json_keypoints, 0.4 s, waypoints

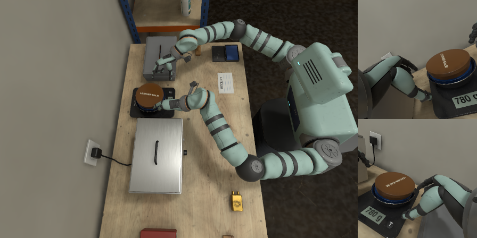R 763 -134 106, 18 50 -85, 98 1 21, 47, tips 13 -1 105, 13 79 105, 6 37 62. L 746 25 108, 42 -20 -88, -89 -25 -37, 47, tips 12 1 104, 13 -79 105, 5 -37 62. Camera 635 378 832, 5 -38 -92, -100 -2 -5
{"right": {"points": [742.0, -193.9, 207.9, 730.8, -134.5, 99.0, 796.1, -134.0, 113.0], "thumb": [12.6, -1.3, 104.8], "index": [12.8, 79.4, 105.5], "middle": [5.7, 36.8, 62.0]}, "left": {"points": [695.5, 48.9, 213.9, 716.2, 16.2, 95.5, 776.0, 32.9, 120.3], "thumb": [12.3, 1.4, 104.2], "index": [12.6, -79.3, 105.3], "middle": [4.8, -36.7, 61.9]}}

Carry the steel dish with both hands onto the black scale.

{"right": {"points": [676.6, -201.1, 244.1, 664.6, -141.6, 135.4, 729.6, -140.8, 148.9], "thumb": [13.0, -0.4, 104.6], "index": [12.8, 79.6, 105.5], "middle": [5.7, 36.8, 62.1]}, "left": {"points": [630.0, 47.3, 249.9, 650.1, 14.6, 131.5, 709.7, 31.2, 155.6], "thumb": [12.2, 0.5, 104.2], "middle": [4.8, -36.7, 62.0]}}
